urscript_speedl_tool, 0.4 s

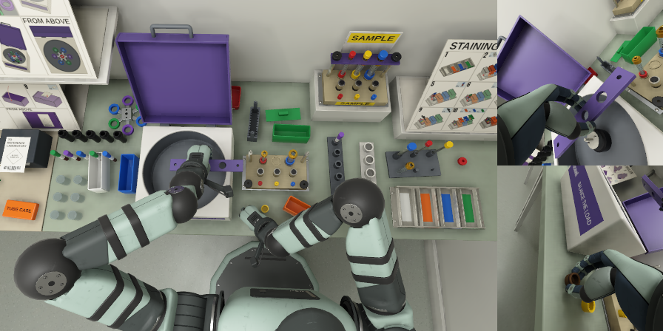R 3 1014 80, 3 100 3, -69 0 72, 17, tips 13 23 104, 20 54 105, 5 53 105, -8 36 47. L -113 833 214, 1 100 -1, -2 -1 -100, 27, tips 12 -18 104, 19 -58 105, 5 -58 106, -8 -36 46. Base. Camera 1036, 0 97 25, 100 0 0

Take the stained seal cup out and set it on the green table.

speedl(in_tool([0.001, 0.001, 0.010, 0.00, 0.00, 0.00]), a=5) # right
rq_move(248) # right
set_thumb([0.000, 0.000, 0.000]) # right
set_index([0.000, 0.000, 0.000]) # right
set_middle([0.000, 0.000, 0.000]) # right
set_ring([0.000, 0.000, 0.000]) # right
speedl(in_tool([0.000, 0.000, 0.000, 0.00, 0.00, 0.00]), a=5) # left
rq_move(216) # left
set_thumb([0.000, 0.000, 0.000]) # left
set_index([0.000, 0.000, 0.000]) # left
set_middle([-0.001, 0.002, -0.001]) # left
set_ring([0.000, 0.000, 0.000]) # left
set_base([0.000, 0.000, 0.000])
